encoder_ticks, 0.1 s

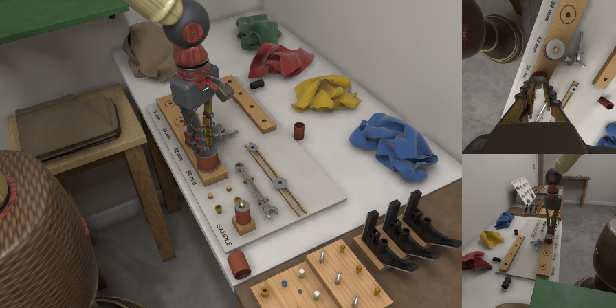R joints 4 -1 46 96 0 39 -119, 508 -32 104, 0 0 -100, 91 42 0, 20. Torso joints 244. Base. Camera 310 -681 705, 27 67 -69, 90 -43 -7
2093,2033,2575,3138,2048,2494,694,20,244,0,0,2048

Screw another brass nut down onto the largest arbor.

2092,2032,2574,3140,2045,2491,526,10,244,0,0,2048
